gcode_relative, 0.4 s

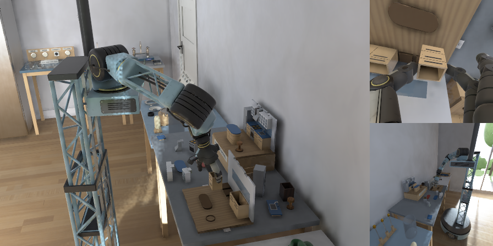R 489 25 119, 26 10 -96, -35 94 0, 52, tips 0 -39 176, 30 99 175, 0 36 178, -30 100 174. Base. Camera 301 -1463 1046, 3 92 -40, 100 -5 -3

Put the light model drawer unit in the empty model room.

G91 G1 X1.2 Y-0.2 Z0.4 A0.0 B0.0 C0.0 S37.2
M100 (ring) 0.0 -2.5 0.9
